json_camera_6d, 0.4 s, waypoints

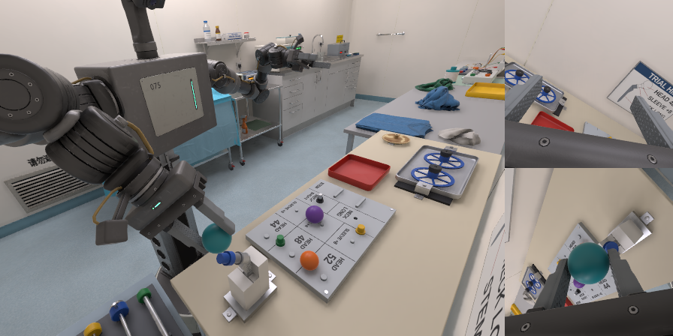R -60 108 370, 65 65 39, -76 61 23, 46. L 262 -404 880, 73 36 -58, -64 9 -76, 110. Base. Camera 489, -7 -86 -50
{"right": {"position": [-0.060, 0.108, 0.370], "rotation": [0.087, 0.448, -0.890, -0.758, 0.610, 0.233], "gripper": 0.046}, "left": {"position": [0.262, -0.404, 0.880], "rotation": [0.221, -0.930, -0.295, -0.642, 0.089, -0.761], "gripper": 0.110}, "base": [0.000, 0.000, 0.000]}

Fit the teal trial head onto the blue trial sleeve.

{"right": {"position": [-0.076, 0.144, 0.378], "rotation": [-0.019, 0.541, -0.841, -0.749, 0.550, 0.371], "gripper": 0.036}, "left": {"position": [0.262, -0.404, 0.881], "rotation": [0.221, -0.930, -0.295, -0.642, 0.089, -0.762], "gripper": 0.110}, "base": [0.000, 0.000, 0.000]}
